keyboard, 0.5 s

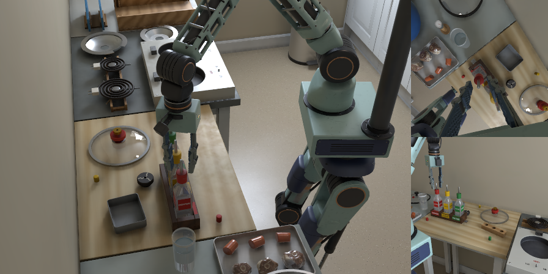R -66 895 980, 0 100 -1, -98 0 18, 42. Base. Camera 1972, 0 64 77, 100 0 0

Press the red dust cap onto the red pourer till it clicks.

> d36 r56 w1 e5
